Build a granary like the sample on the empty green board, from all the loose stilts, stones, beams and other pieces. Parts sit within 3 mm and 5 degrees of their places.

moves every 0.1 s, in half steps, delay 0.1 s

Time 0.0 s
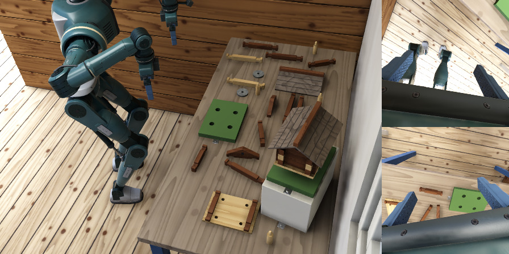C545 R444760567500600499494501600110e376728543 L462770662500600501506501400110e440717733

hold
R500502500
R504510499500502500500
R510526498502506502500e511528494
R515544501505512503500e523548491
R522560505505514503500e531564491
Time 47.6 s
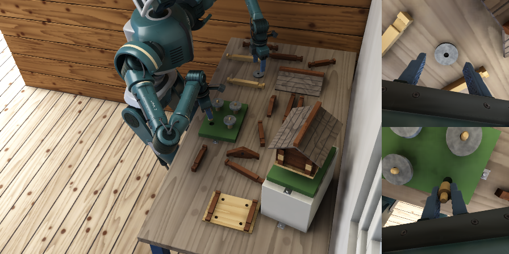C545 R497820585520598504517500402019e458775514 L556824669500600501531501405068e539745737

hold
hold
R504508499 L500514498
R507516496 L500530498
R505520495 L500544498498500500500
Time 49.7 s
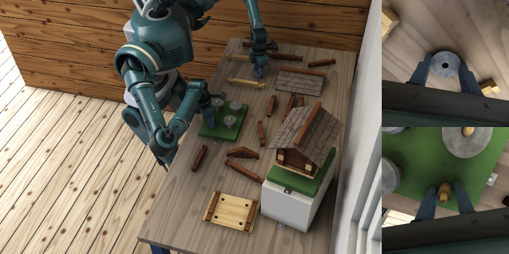C545 R498829584520598504517500402033e455779514 L555836668499600500531500405047e542748734

R499440496500498500500 L486448481500498500500
R499424486500494500500 L470438457
R500430461498486502500 L455440436500498500500
R498452425497478505500 L446448422500496500500
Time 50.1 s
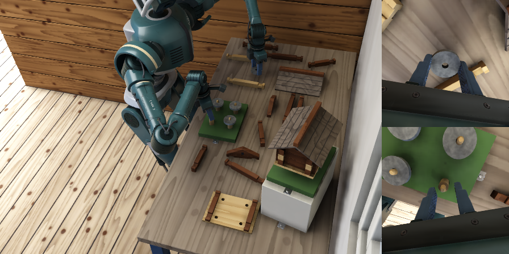C545 R498816582520598504520500402033e457774513 L551825662500600500532500405047e543746733

R496478398497472505503 L441460419500496502500
R494492387497470505500 L438468415500496502500
R495498386495468505500 L438472415
R496502388495468505500 L438476415500496500500e545478390
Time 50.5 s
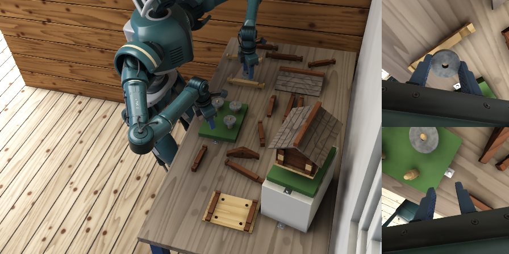C545 R497811561515599505540499408036e439763505 L539817645500600500535500406047e553743718

R497506386495468503500 L438480413
R495510384495468503500 L438482413500496500500
R495510386495468505500 L438484413498496500500
R495510386495468505500 L438486413498496500500
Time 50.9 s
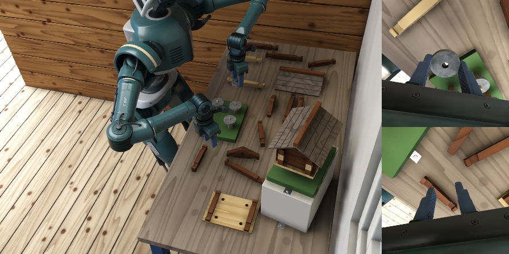C545 R496812537511599505560498420036e423757504 L527813627500600501538501407047e561740693

R495512384495468505500 L436488414e496494380
R495514382495466505500 L436490412500496502500e486494380
R495512384495468505500 L438492413e477498386
R495512386493468504500 L438494413498496500500
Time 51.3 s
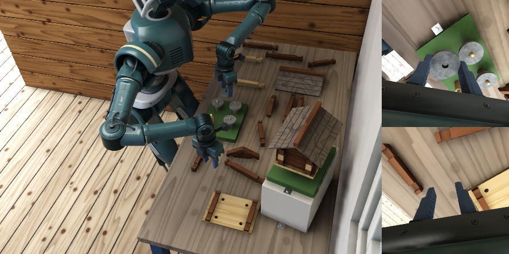C545 R495815513506600504577498436036e418756504 L514811609500600501540501408047e561739668

R496516388493468504500 L438498413
R496520388493468506500 L438504415498496500500
R496520398495470505500 L447512426
R496518419495476503500 L461520445
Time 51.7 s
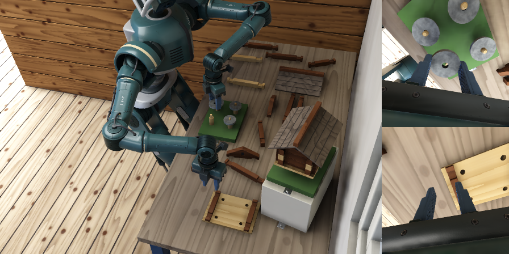C545 R494818490501600502589499454036e420756504 L501811591500600501543501409047e553740645

R499514449496484501500 L477520468
R499508478 L491512486500498500500
R501502496498498500500
hold
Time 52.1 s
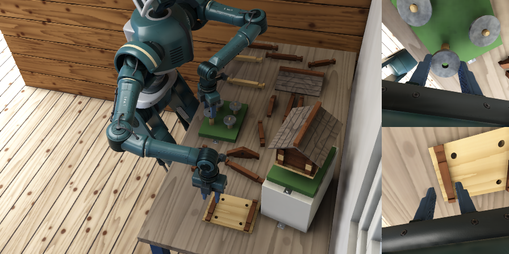C545 R493821481501600500593500463036e423757504 L497814585500600501543501410047e548743637

hold
hold
R502516502 L503500503
R505532503 L508500507498500500500
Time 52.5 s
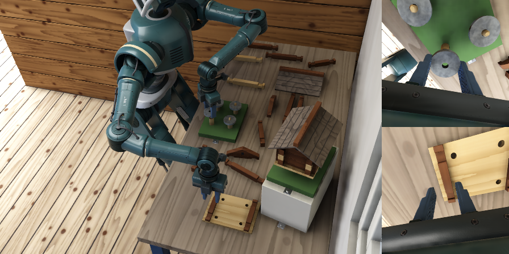C545 R494821481500600500593500463036e423757504 L497814585500600501543501410047e548743637

R505546505500498500500e510508500 L508508507
R503548503e510508500 L505516503
R502540502 L500524500
R500530500 L500528498
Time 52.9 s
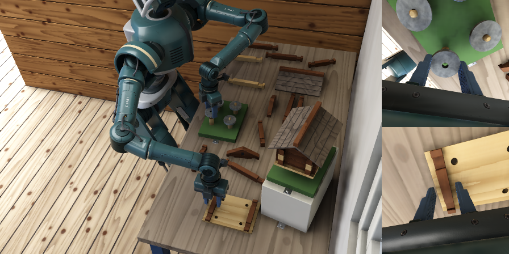C545 R494830481500600500593500464036e425759504 L498816586499600500543500410047e549744638

R500516500 L500528500
L500524500
R500500500 L500514502
L500506502
